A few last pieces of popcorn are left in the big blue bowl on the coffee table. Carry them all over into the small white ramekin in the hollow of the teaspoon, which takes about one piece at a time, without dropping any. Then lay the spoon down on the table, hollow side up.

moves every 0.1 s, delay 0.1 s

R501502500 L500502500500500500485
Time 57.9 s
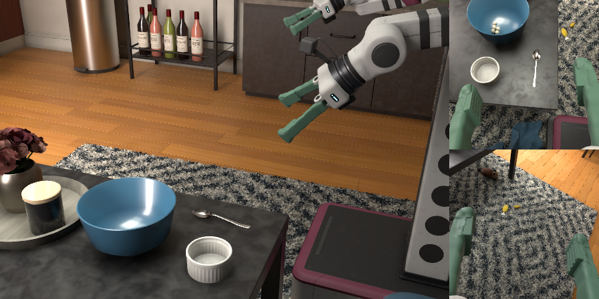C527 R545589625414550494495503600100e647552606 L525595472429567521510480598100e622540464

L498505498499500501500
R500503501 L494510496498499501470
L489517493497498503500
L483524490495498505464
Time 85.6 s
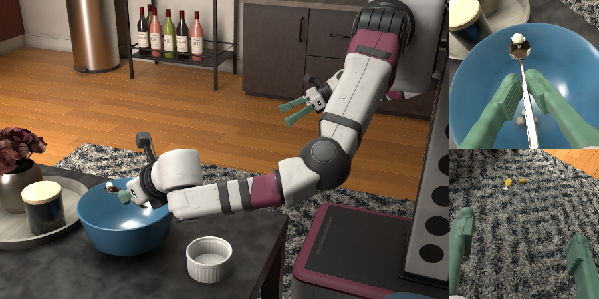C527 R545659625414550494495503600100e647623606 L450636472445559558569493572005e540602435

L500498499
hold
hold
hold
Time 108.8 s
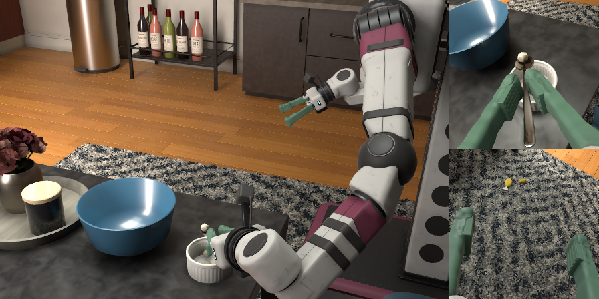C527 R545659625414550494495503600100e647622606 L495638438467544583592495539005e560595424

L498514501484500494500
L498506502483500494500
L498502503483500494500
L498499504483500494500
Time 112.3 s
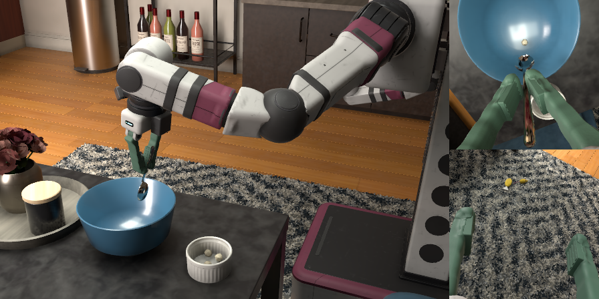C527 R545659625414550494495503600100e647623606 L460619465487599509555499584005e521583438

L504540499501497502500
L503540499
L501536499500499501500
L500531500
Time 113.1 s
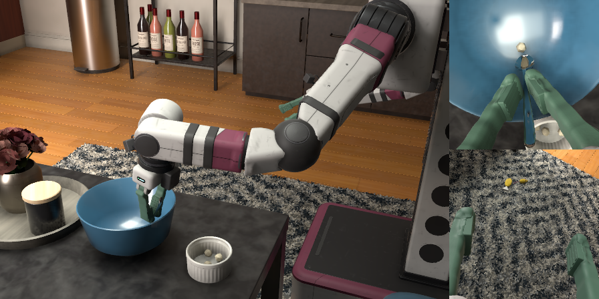C527 R545659625414550494495503600100e647622606 L461645465483598511551499586005e527596440

L491502506504499506500
L489501507503499504500
L488501508
L487501508500499500500
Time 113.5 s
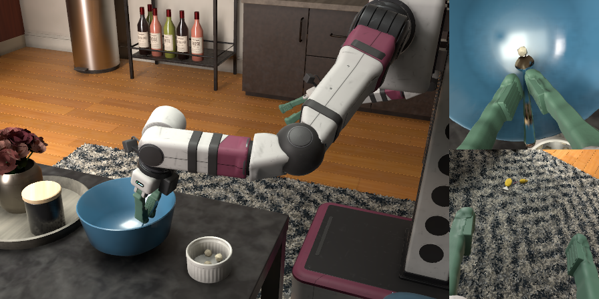C527 R545659625414550494495503600100e647623606 L458646467474595516551499586005e528598440

L487501508
L487501508
L487501508500499501500
L488501508501499502500
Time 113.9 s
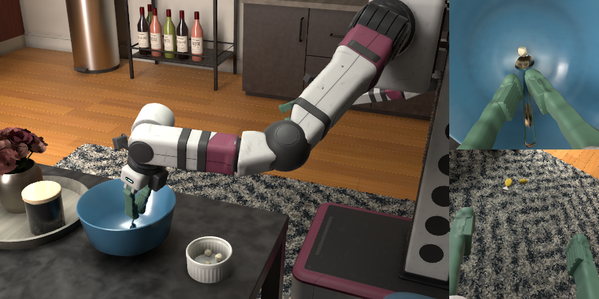C527 R545659625414550494495503600100e647623606 L452647471475595516550499587005e523599446

L489502508502500503500
L490502505503501506500
L492503504506501509500
L495502502508501512500
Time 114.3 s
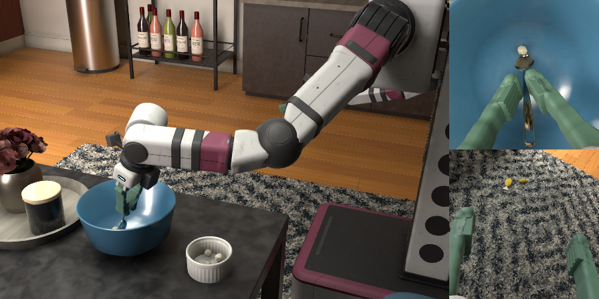C527 R545659625414550494495503600100e647623606 L447647474470593519550499587005e521599449

L498501501509501514500
L499500501510501515500
L499499500511501515500
L499499500511501515500
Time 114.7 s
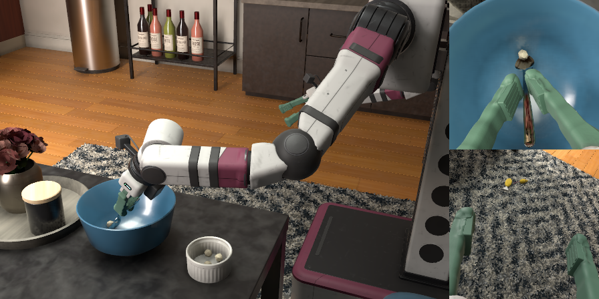C527 R545659625414550494495503600100e647623606 L446647475452582531551498586005e530602443

L499499500510500516500
L499497501510500515500
L500494500509500514500
L500491499508500512500
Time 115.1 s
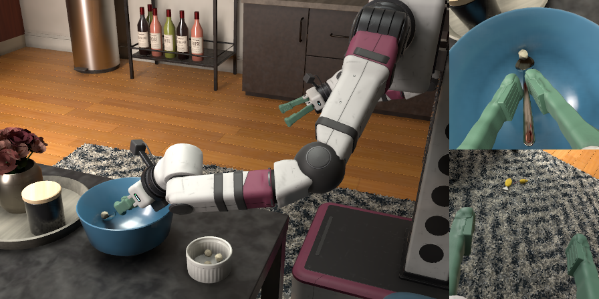C527 R545659625414550494495503600100e647623606 L446645475436564543553496585005e539607440

L501487499508500511500
L504488498509500513500
L506490496510500514500
L506488494509500513500
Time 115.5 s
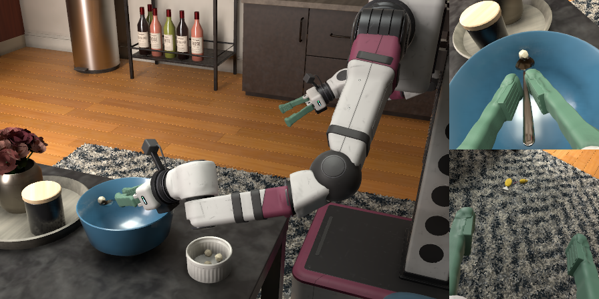C527 R545659625414550494495503600100e647623606 L447640474426545549553495584005e546610439

L506484495507500511500
L506482496504500507500
L505484498
L503491499
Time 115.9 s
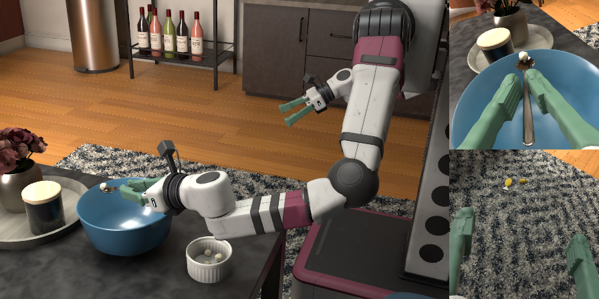C527 R545659625414550494495503600100e647623606 L450632472420529553554495584005e553612438

hold
hold
hold
hold
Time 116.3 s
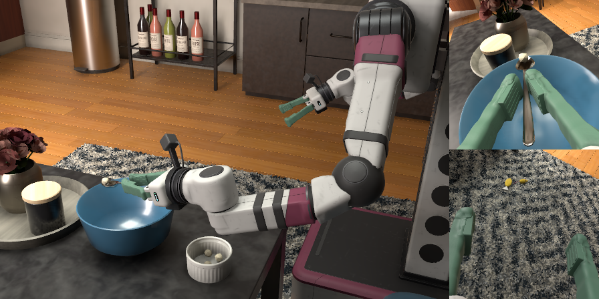C527 R545659625414550494495503600100e647623606 L451630472420528553554495584005e554610436

hold
L499501499
L499501498
hold
hold
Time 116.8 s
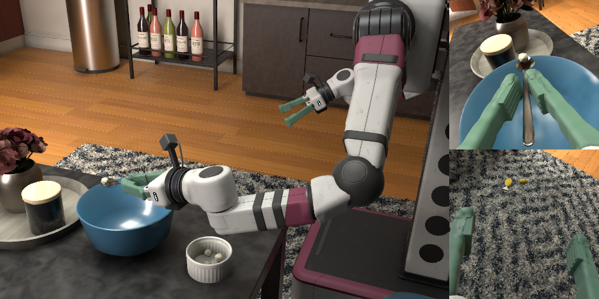C527 R545659625414550494495503600100e647623606 L450630471420528553554495584005e554610436

hold
L507500492500505499500
L515498484499510499500
L521497479499512499500
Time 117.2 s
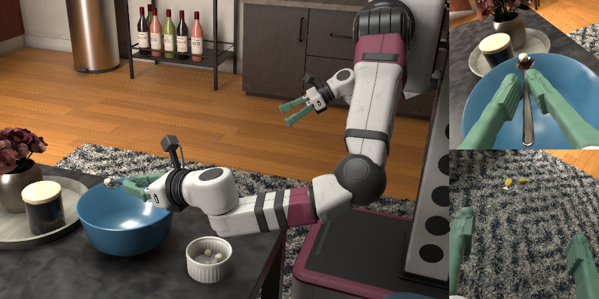C527 R545659625414550494495503600100e647623606 L453629469423529557558495581005e554609435

L525498477500513499500
L528499476500512499500
L530500476499511499500
L531501477499511499500
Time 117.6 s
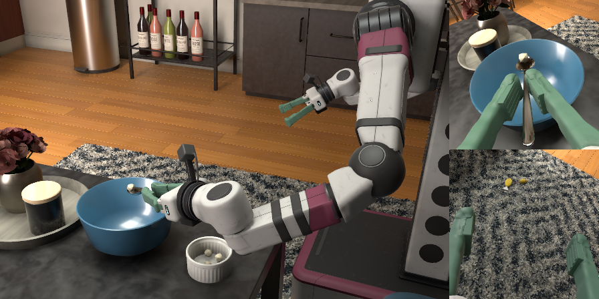C527 R545659625414550494495503600100e646623606 L465628459436531570572494569005e558600427

L532501476500512500500
L533501475500512500500
L533502475499512499500
L534506476498512499500
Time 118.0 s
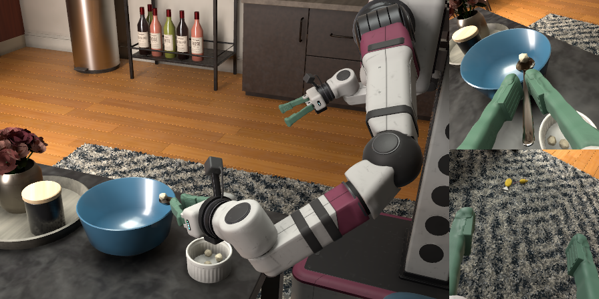C527 R545659625414550494495503600100e646623606 L480627448449532580583494556005e562593423

L533511477497512499500
L528520480496510498500
L521528485495508497500
L512532491494506497500
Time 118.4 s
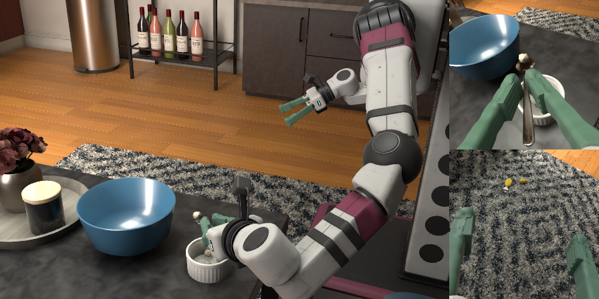C527 R545659625414550494495503600100e647623606 L493633439463538585590495542005e562593423

L505532496492503497500
L500524500488501495500
L498515501484500494500
L498507502483500494500
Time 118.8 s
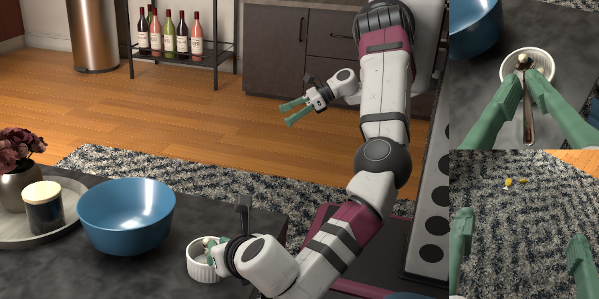C527 R545659625414550494495503600100e647622606 L495644438469552580592495539005e559597425

L498502503483500493500
L498499504483500493500
L497498504483500494500
L497498505484500494500
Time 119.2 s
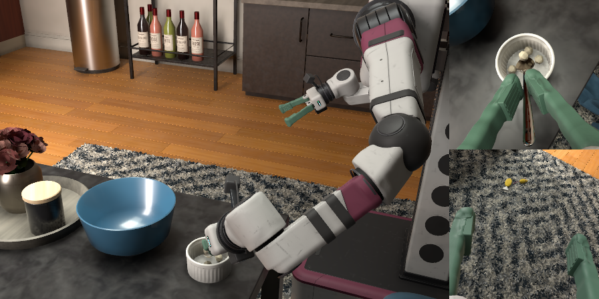C527 R545659625414550494495503600100e647623606 L495644440475574563591496540005e562585419

L497497505484500494500
L497495505484500494500
L496492507484500494500
L495489508483500493500
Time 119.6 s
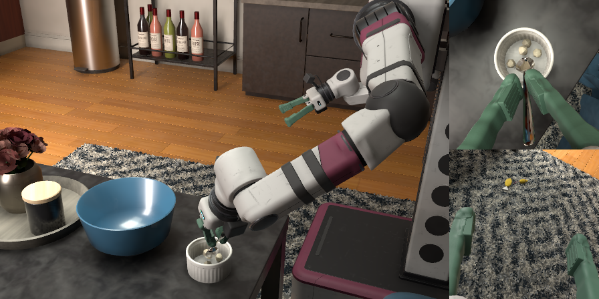C527 R545659625414550494495503600100e647623606 L494641443483589542591498541005e558571417

L494487509484499493500
L494484514485498493500
L493483517485497493500
L492486515488496495500
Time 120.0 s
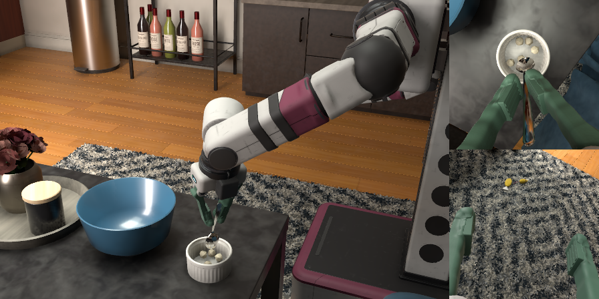C527 R545659625414550494495503600100e647623606 L493633448492598519590499543005e549556419

L493490510492495497500
L496496506496497498500
hold
L498502501500500499500
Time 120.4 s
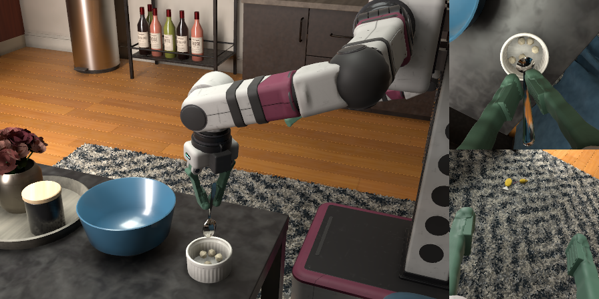C527 R545659625414550494495503600100e647623606 L491629451495600508588500548005e544560421

hold
hold
hold
hold
L498503502
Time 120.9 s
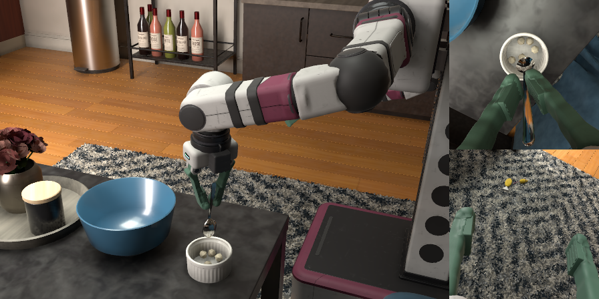C527 R545659625414550494495503600100e647623606 L491629451496600508588500548005e544561421

L497503503
hold
hold
hold
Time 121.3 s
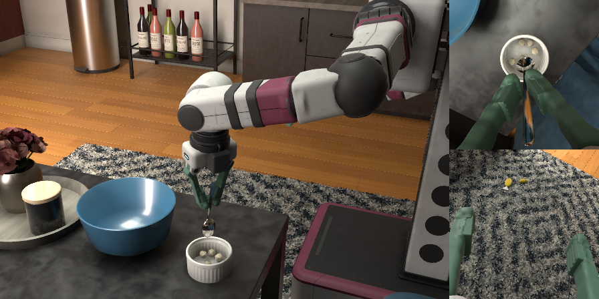C527 R545659625414550494495503600100e647623606 L491629452496600508588500548005e544563421

L498503509502495501500
L497505519504489503500
L496506525505486504500
L496506528506484504500
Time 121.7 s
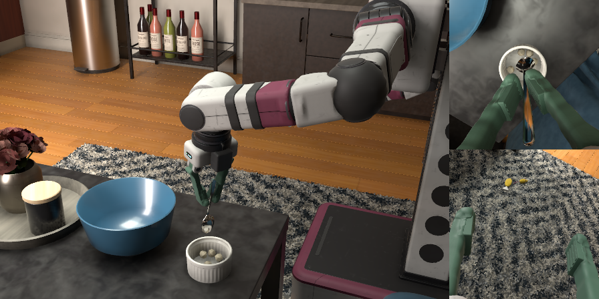C527 R545659625414550494495503600100e647623606 L490630457492599511582500557005e544565421

L497507529507483504500
L498507530506483505500
L499508530506484507500
L500509528507485508500
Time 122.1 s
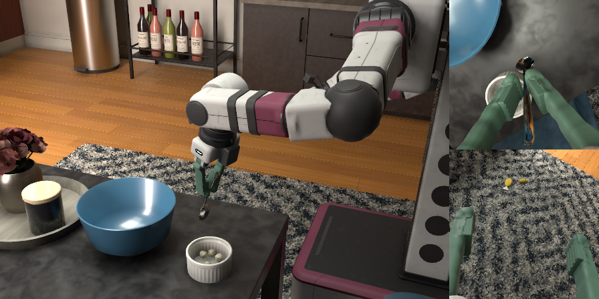C527 R545659625414550494495503600100e647622606 L489633470481597516565499576005e544573422

L502510524508487509500
L504511522509489511500
L505513519510492513500
L505514517510493514500
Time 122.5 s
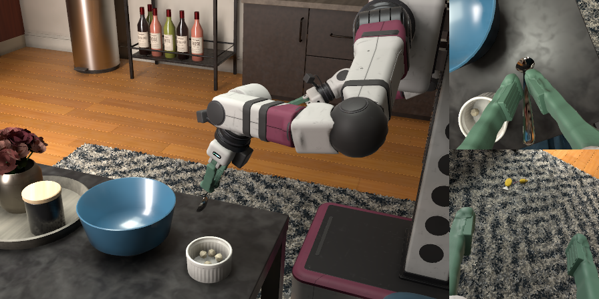C527 R545659625414550494495503600100e647622606 L491637480463590523549498587005e547580422

L506514515509494515500
L506515513509495516500
L505516512509497516500
L505517512509497516500
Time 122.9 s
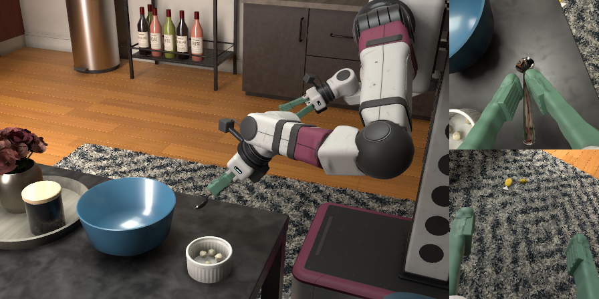C527 R545659625414550494495503600100e647623606 L493643486441575531542497591005e557589421

L504519512508497516500
L504522510506498515500
L503524506503499510500
L501523503501501505500
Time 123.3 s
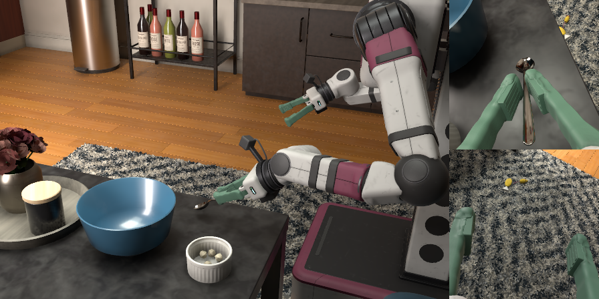C527 R545659625414550494495503600100e647622606 L496651491424556535540496592005e577606429

L501520501499501502500
L503517499
L504517499499501500500
L503517499499502500500
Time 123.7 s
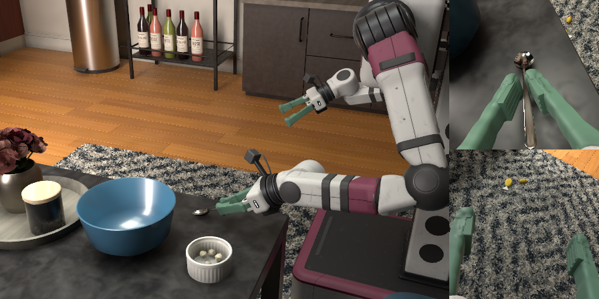C527 R545659625414550494495503600100e647622606 L497658491423553535540499591005e584612436

L502517499
L501517499
L500513499
hold
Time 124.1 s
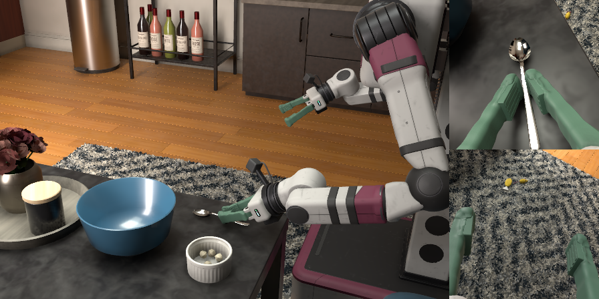C527 R545659625414550494495503600100e647622606 L497663491423554535542499591005e587616441

hold
L500506499
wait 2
L500508499
L500509499499500500518
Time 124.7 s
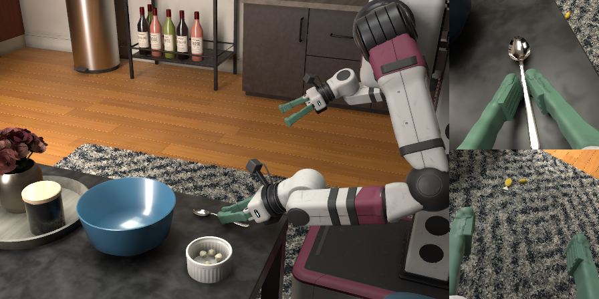C527 R545659625414550494495503600100e647623606 L497663491423553535542500591005e588616441

hold
L500507498
hold
hold
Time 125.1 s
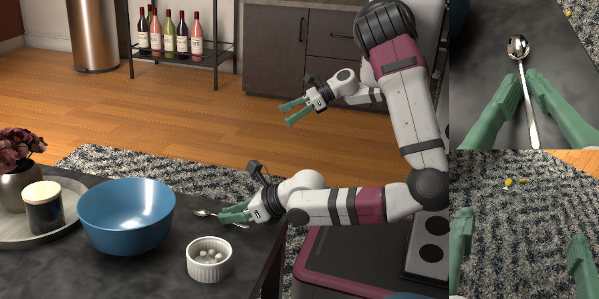C527 R545659625414550494495503600100e647623606 L497664491423554535541500591009e588617442

hold
hold
hold
L500506499501500500515
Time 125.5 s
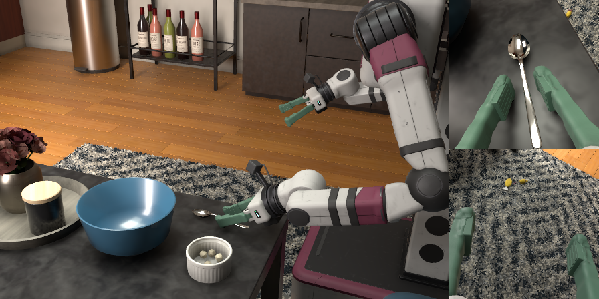C527 R545659625414550494495503600100e646623606 L497663491423554535541500591024e588617442

L500500499500501499500
L500492499499501497530
L501485498498500496500
L502480498498500496540
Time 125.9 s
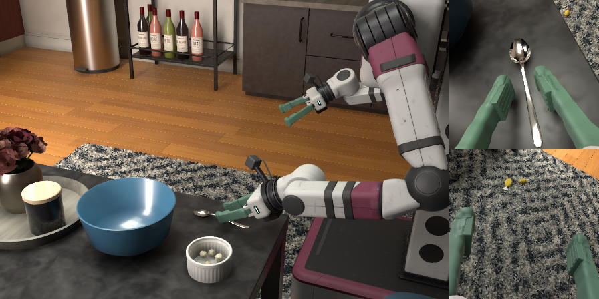C527 R545659625414550494495503600100e647623606 L498660491425556535542500591025e586614438

L504477498498500495540
L506475498498500495540
L507474497497500495540
L507475497497500495540
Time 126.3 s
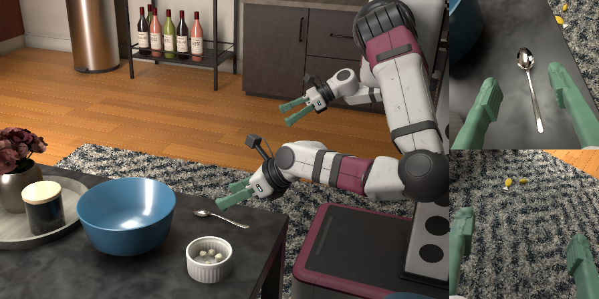C527 R545659625414550494495503600100e647623606 L500648489429563533542500591057e577603427

L505481499498499496538
L503488500499499497500
L501495500
hold
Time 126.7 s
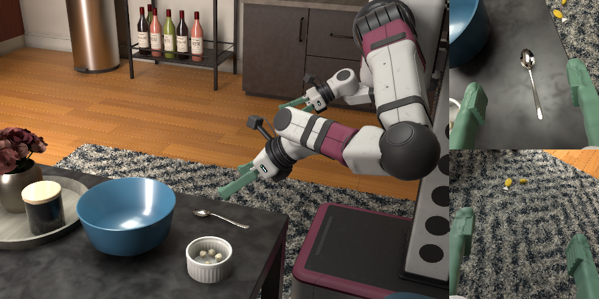C527 R545659625414550494495503600100e647623606 L502639488433567530541500591093e566588420

hold
hold
hold
hold
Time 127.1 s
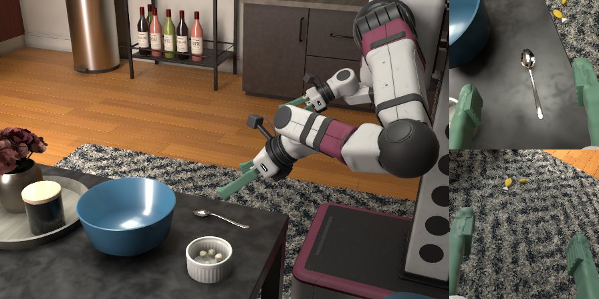C527 R545659625414550494495503600100e647623606 L502639488433567530541500591100e566587420

L500503501
hold
hold
hold
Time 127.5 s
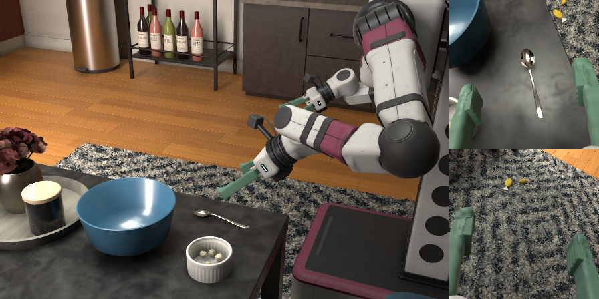C527 R545659625414550494495503600100e647623606 L503639488433567530541500591100e566587420

done
